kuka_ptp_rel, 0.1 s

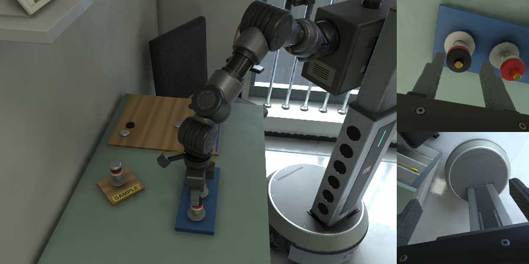R joints 140 -5 -93 112 -60 42 -142, 311 56 1075, 0 0 -100, 0 -100 0, 110. L joints 32 127 -123 74 -7 47 -62, -128 815 891, 0 0 -100, 78 -63 0, 45. Torso joints 637. Base. Camera -642 1152 1616, 64 -42 -64, -53 -85 2

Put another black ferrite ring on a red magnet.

L: PTP_REL {A1 -2.47, A2 0.07, A3 3.92, A4 1.80, A5 -1.23, A6 -0.88, A7 2.64}
